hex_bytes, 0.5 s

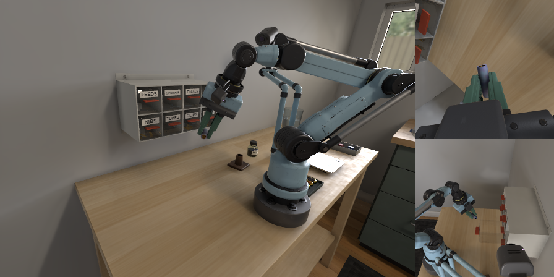R 3 175 518, -36 92 19, 93 37 -5, 15. Camera 399, 2 35 93, 100 -5 0

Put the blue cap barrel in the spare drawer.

C1868044989F8953E9FFF
